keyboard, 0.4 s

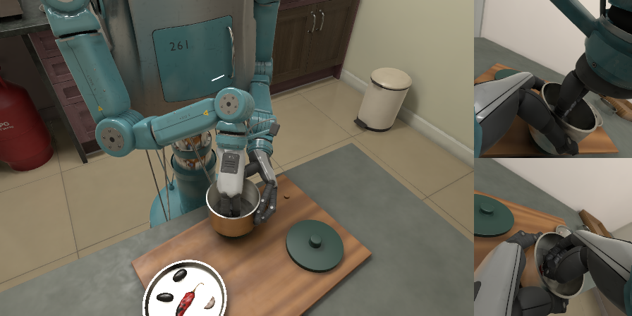R -4 564 419, 1 100 -1, -19 0 -98, 14, tips 12 33 124, 24 61 125, 6 63 125. L 8 557 419, -65 34 -68, -72 0 69, 96, tips 16 23 117, 22 -105 125, 4 -99 127. Base. Camera 633, 0 70 71, 100 0 0

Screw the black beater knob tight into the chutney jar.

R> a1 e8 x14 thumb 2 -1 1 L> x2
